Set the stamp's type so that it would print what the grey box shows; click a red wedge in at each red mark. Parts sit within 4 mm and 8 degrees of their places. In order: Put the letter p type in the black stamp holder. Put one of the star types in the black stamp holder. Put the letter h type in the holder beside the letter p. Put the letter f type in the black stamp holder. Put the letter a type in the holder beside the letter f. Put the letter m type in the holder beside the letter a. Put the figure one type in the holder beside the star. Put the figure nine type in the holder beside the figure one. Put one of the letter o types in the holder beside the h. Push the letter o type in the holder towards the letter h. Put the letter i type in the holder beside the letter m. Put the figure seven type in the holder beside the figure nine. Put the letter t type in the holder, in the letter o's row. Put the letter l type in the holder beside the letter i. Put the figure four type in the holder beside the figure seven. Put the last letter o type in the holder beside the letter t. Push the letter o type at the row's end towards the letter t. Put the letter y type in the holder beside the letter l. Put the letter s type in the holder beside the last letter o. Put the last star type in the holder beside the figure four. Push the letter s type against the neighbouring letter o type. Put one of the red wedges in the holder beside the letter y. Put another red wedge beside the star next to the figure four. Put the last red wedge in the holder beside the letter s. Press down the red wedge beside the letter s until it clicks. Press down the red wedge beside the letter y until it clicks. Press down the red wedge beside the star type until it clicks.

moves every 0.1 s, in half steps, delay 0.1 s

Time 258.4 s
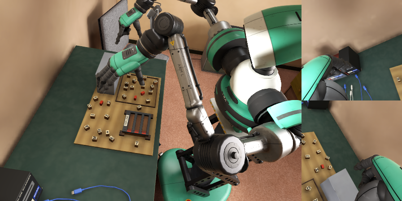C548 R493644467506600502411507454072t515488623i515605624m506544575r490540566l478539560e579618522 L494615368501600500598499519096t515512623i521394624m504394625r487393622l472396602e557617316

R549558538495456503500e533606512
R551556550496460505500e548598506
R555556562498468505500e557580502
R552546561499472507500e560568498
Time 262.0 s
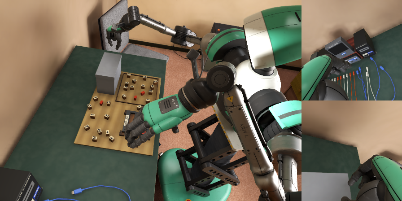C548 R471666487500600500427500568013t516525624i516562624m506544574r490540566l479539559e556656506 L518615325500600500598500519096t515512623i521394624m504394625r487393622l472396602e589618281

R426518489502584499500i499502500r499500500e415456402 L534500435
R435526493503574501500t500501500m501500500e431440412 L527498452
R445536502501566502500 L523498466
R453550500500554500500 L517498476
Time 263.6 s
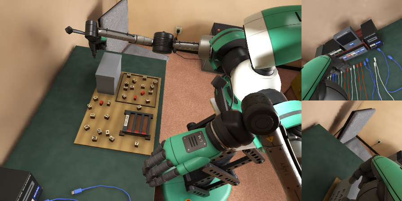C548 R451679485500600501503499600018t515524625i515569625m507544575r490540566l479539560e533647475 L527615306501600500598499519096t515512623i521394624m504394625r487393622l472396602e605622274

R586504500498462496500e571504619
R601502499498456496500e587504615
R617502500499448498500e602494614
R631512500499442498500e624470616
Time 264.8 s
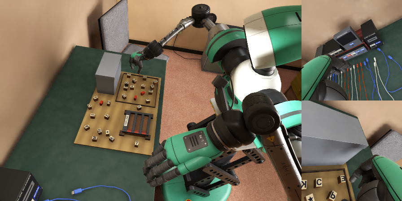C548 R503702485500600501429500571022t515521625i515572625m507544575r490540566l479539560e581633524 L528615306501600500598499519096t515512623i521394624m504394625r487393622l472396602e605622274

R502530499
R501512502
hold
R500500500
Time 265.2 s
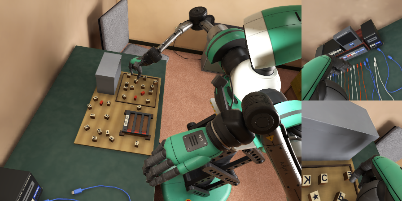C548 R503709485500600501430500571022t515521625i515572625m507544575r490540566l479539560e580636523 L528615306501600500598499519096t515512623i521394624m504394625r487393622l472396602e604622274

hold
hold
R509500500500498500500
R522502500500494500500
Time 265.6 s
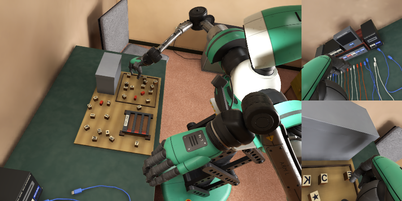C548 R503710485500600501430500571022t515521625i515572625m507544575r490540566l479539560e580636523 L527615306501600500598499519096t515512623i521394624m504394625r487393622l472396602e604622274

R545508499500490500500
R563516499500486500500
R560518498499486498500
R544516497499488498500
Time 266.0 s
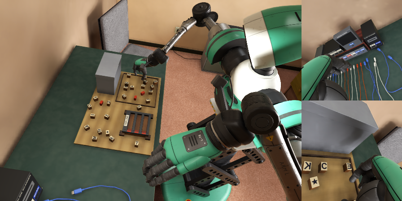C548 R511711484500600501425499566022t515521625i515572625m507544575r490540566l479539560e584629525 L527615306501600500598499519096t515512623i521394624m504394625r487393622l472396602e604622274

R522512500
hold
hold
hold
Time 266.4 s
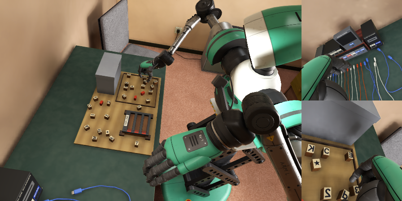C548 R517714484501600501422500562022t515521625i515572625m507544575r490540566l479539560e587625525 L528615306501600500598499519096t515512623i521394624m504394625r487393622l472396602e604622274

R504500500
R509500500
R509502500
R507502501
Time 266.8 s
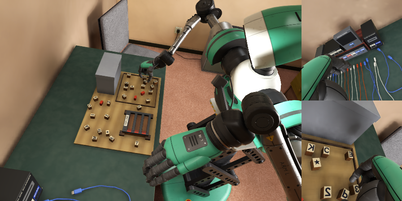C548 R518714484501600500422500562022t515521625i515572625m507544575r490540566l479539560e587624525 L528615306501600500598499519096t515512623i521394624m504394625r487393622l472396602e604622274

hold
R503500501
hold
hold
R500510500t500505500i500498500
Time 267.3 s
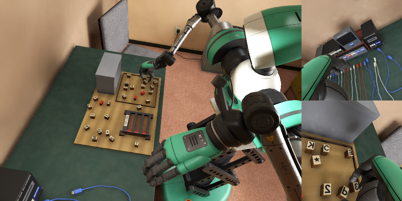C548 R519714484501600500422500562022t515521625i515572625m507544575r490540566l479539560e587624525 L528615306501600500598499519096t515512623i521394624m504394625r487393622l472396602e604622274

R500520500t500507500i500495500
R500522500
R500516500t500506500i500495500
R500510500t500505500i500495500
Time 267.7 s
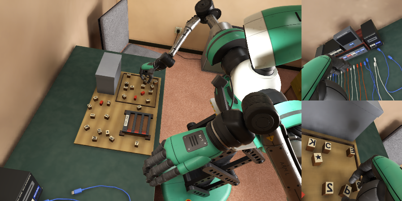C548 R519718484501600501422500562014t515527625i515568625m507544574r490540566l479539560e586626525 L528615306501600500598499519096t515512623i521394624m504394625r487393622l472396602e604622274

Rt500505500i500495500
Rt500505500i500495500
R502496499t500501500i500499500
R502488499t501505498i501495498m500500499r500500499l500500499
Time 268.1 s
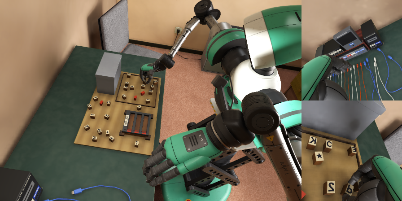C548 R519719484501600501422500562008t515531625i515565626m507544574r490540566l479539560e586627525 L528615306501600500598499519096t515512623i521394624m504394625r487393622l472396602e604622274

R501476497501496502500t501509497i501491497m500500497r500500497l500500497
R497462486501480502500t501512496i502489496
R496454471500458500500m500500497r500500497
R495464451499432498500m500500497r500500497l501501497
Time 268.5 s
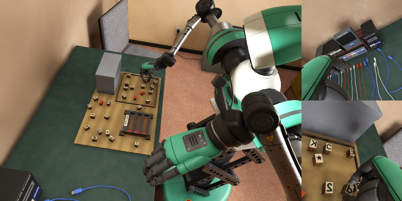C548 R519714483500600501418500558006t515532624i515563625m507544572r490540564l479539558e588623525 L527615306501600500598499519096t515512623i521394624m504394625r487393622l472396602e604622274

R494480436497410499500m500500497
R492492425498398501500m500500497r500500497
R492498425498396501500m500500497r500501497l500500498
R493500431498404501500
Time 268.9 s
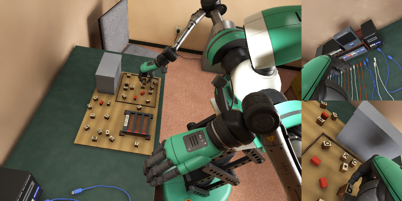C548 R518709471501600501400501503006t515533624i516563625m507544569r490540561l479540555e591616524 L528615306501600500598499519096t515512623i521394624m504394625r487393622l472396602e604622274

R493500438498412501500m500500497r500501497l500500498
R493500443498420501500
R493500447498428501500m500500497r500501498l500501498
R493500452498434501500
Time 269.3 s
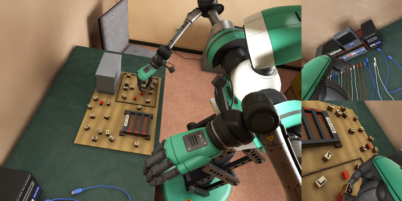C548 R517710458501600501419502442006t515533624i516563625m507544565r490541558l479540553e585617523 L528615306501600500598499519096t515512623i521394624m504394625r487393622l472396602e604622274

R493500452499432498500
R495500442499420498500m500501499r500501499l500501499
R494500433497406499500e467684472
R492498425498396501500e440676437
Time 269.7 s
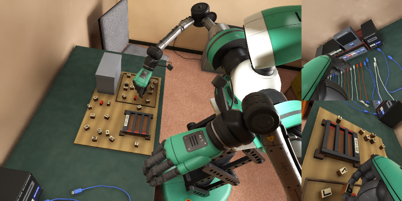C548 R515710449501600502450502413006t515533624i516563625m507544564r490542556l478541551e581636524 L528615306501600500598499519096t515512623i521394624m504394625r487393622l472396602e604622274

R492498421498392501500
R494498420500392500500
R494500420500392500500
R492500421501392502500
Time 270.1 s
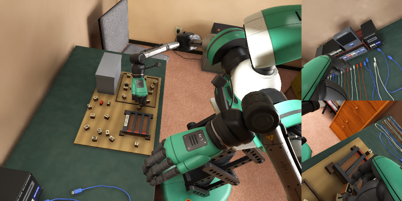C548 R514710431501600500530500405006t515533624i516563625m507545563r490542556l478542551e565666507 L527615307501600500598499519096t515512623i521394624m504394625r487393622l472396602e605622274

R493500422500392500500
R495502426500396500500e411478386
R495504430500404500500e420450402
R495506451501428502500e441448427
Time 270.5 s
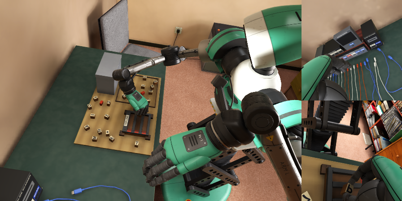C548 R512710415501600501588499453006t515533624i516563625m507545563r490542556l478542551e545669481 L527615306501600500598499519096t515512623i521394624m504394625r487393622l472396602e605622274

R497508468500454500500e466464452
R500506487500478500500e484482477
R500502496
hold
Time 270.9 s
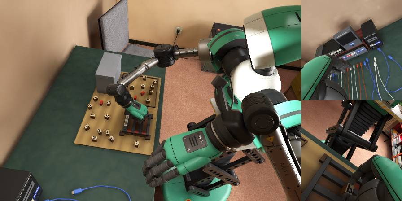C548 R511712407501600501599499488006t515533624i516563625m507545563r490542556l478542551e536661469 L527615306501600500598499519096t515512623i521394624m504394625r487393622l472396602e604622274

hold
hold
R501504502
R501508502498502501500e501496506
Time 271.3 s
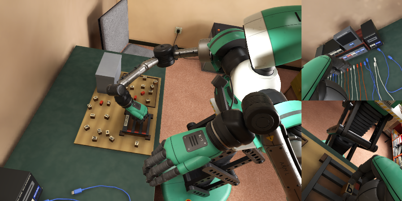C548 R511711407501600501599499489006t515533624i516563625m507545563r490542556l478542551e536661469 L528615306501600500598499519096t515512623i521394624m504394625r487393622l472396602e604622274

R501512502e499492507
R501510502500502500500e498490505
R501510502e499496503
R499508503
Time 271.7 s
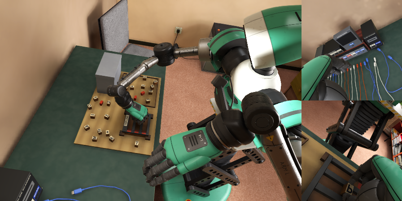C548 R511714408500600501599500488007t515532624i516563625m507545563r490542556l478542551e536660470 L528615306501600500598499519096t515512623i521394624m504394625r487393622l472396602e605622274

R501508502
hold
hold
hold
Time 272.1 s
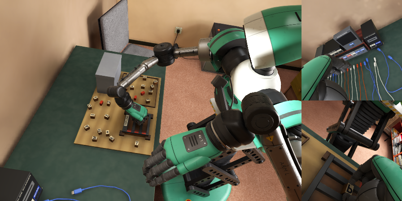C548 R511715408501600501599500488007t515532624i516563625m507545563r490542556l478542551e536660470 L527615306501600500598499519096t515512623i521394624m504394625r487393622l472396602e604622274

R500500500t501505499i500495499
Rt501500500i500499500
Rt500499500i500501500
R500498500t500498500i501502500
R500494500i500502500
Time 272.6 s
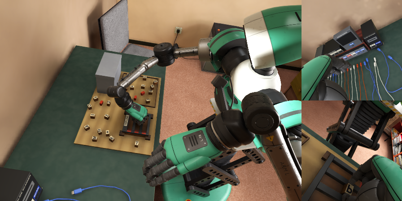C548 R511715408501600501599500488009t515531624i515564625m507545563r490542556l478542551e536660470 L528615306501600500598499519096t515512623i521394624m504394625r487393622l472396602e604622274

R500488496500502500500t500497500i500503500
R495484478500514500500t500492500i500507500m500499504r500500503l500499503
R488480452500528500500t500492500i500505500m500499506r500499503
R472480420500554500500r500498507l501498506
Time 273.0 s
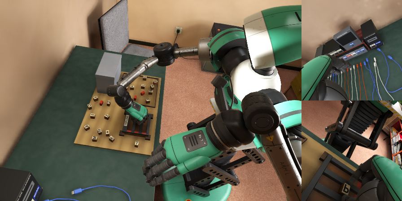C548 R511714407501600501599500486012t515529624i516567625m507545563r490542556l478542551e536659470 L528615306501600500598499519096t515512623i521394624m504394625r487393622l472396602e604622274

R451482402500578500500t500497500i499501500m499500506l501499503
R427490416500596500500m499500505e493496470
R406498445499602503500m499499505r500500502l500500502e497494490
R390510488499600503500m500500502r500500502e500498509
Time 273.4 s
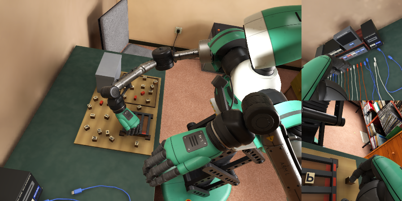C548 R504710390501600502584500446021t515522624i515572625m506544570r490540563l479540556e534659461 L528615306501600500598499519096t515512623i521394624m504394625r487393622l472396602e604622274

R387518521498592501500m500500502e502502517
R404522537498570501500r500500502l500500502
R433518532499546503500m500500501
R466512522500522504500
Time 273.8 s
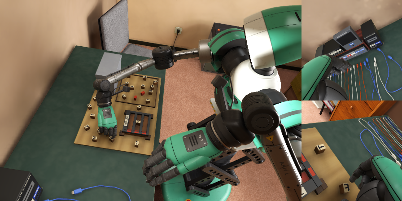C548 R482713389502600501532500405021t515521624i515572625m506543574r490540565l478540558e534659462 L528615306501600500598499519096t515512623i521394624m504394625r487393622l472396602e604622274

Rl501499501
hold
R500500500500500500500
hold
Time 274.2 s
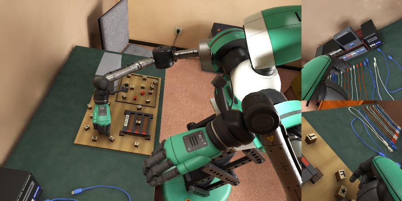C548 R476715392500600501518501402021t515521624i515572625m506543574r490540566l479539560e534659464 L528615306501600500598499519096t515512623i521394624m504394625r487393622l472396602e604622274

hold
R501510502500498500500t500503500i500498500
R501520502500496500500t500505500i500496500
R503522501
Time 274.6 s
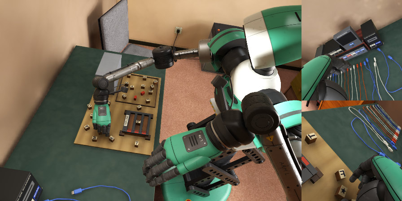C548 R476715392501600501518501402021t515521624i515572625m506543574r490540566l479539560e534659463 L527615306501600500598499519096t515512623i521394624m504394625r487393622l472396602e604622274

R500516500t500504500i500496500
R500510500t500504500i500496500
R500504500t500504500i500496500
Rt500504500i500496500
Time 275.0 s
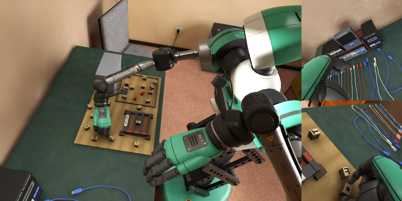C548 R476719392501600501520501402013t515527624i515568625m506543574r490540566l479539560e535661462 L527615306501600500598499519096t515512623i521394624m504394625r487393622l472396602e604622274

R501496502500502500500t500504500i500496500
R511488508500514500500t500504500i500496500
R524476515501528502500t499500500i500499500
R541466526500548500500t500504499i500496499m500500499l500500499
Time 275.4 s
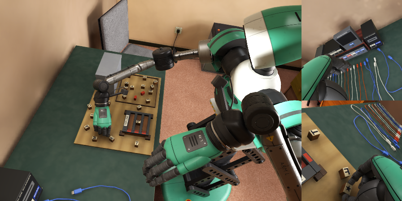C548 R476718393501600501516501401008t515531625i515564626m506543574r490540566l479539560e535661465 L527615306501600500598499519096t515512623i521394624m504394625r487393622l472396602e604622274

R553458533500562500500t500508497i501492497m500500497r500500497l500500498e538488616
R564458536500572500500t501512496i501489496l501500497
R572468535499578498500m500500497e555496597
R578480536498582496500m500500497r500500497l501500497e567528573
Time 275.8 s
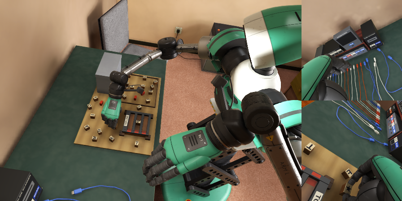C548 R486711399499600502475502403006t515532624i515563625m506544572r490540564l479539558e543659487 L527615307501600500598499519096t515512623i521394624m504394625r487393622l472396602e605622274

R580488542499592498500m500500497e575550553
R584494549500602500500m500500497r500500497l500500498e570546540
R589498550500608500500m500500497r499500497l500500498
R590498552500608500500
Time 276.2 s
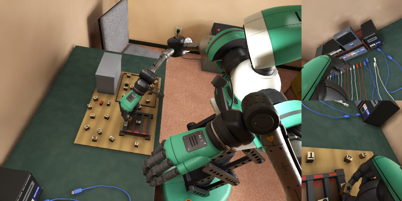C548 R503708408500600501422501438006t515532624i515563625m506544569r491540561l479539555e557666500 L527615306501600500598499519096t515512623i521394624m504394625r487393622l472396602e605622274

R580502546500598500500m500500497r500501497l500501498
R561514536501576497500
R539520523503550496500m500500497r500501498l500501498
R519520510504524498500
